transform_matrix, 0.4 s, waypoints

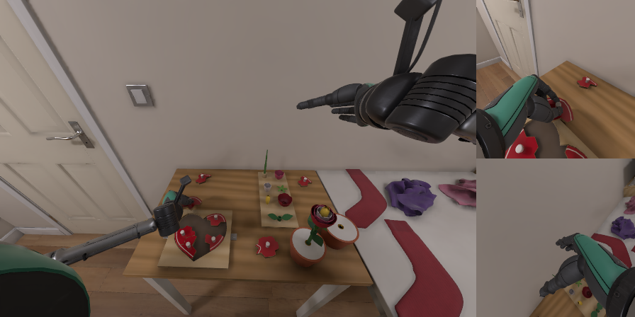R 517 -64 457, 63 67 -39, 71 -70 -6, 96, tips 15 -12 123, 21 106 124, 4 106 125, -13 107 122, -28 104 102. L 441 318 78, 61 -19 -77, -29 -96 1, 2, tips 14 -35 125, 16 -59 126, 7 -44 67, -10 -41 59, -21 -40 54. Camera 113 23 581, 76 21 -61, 26 -97 -2
right matrix: 0.315 0.713 0.627 0.517 0.238 -0.699 0.675 -0.064 0.919 -0.063 -0.389 0.457; gripper: 0.096; thumb: 0.015 -0.012 0.123; index: 0.021 0.106 0.124; middle: 0.004 0.106 0.125; ring: -0.013 0.107 0.122; little: -0.028 0.104 0.102
left matrix: 0.738 -0.292 0.609 0.441 -0.220 -0.956 -0.192 0.318 0.638 0.008 -0.770 0.078; gripper: 0.002; thumb: 0.014 -0.035 0.125; index: 0.016 -0.059 0.126; middle: 0.007 -0.044 0.067; ring: -0.010 -0.041 0.059; little: -0.021 -0.040 0.054

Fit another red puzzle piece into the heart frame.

right matrix: 0.315 0.713 0.627 0.517 0.238 -0.699 0.675 -0.064 0.919 -0.064 -0.389 0.457
left matrix: 0.770 -0.023 0.637 0.396 -0.014 -1.000 -0.018 0.308 0.638 0.005 -0.770 0.069; gripper: 0.000; thumb: 0.016 -0.043 0.123; index: 0.017 -0.052 0.124
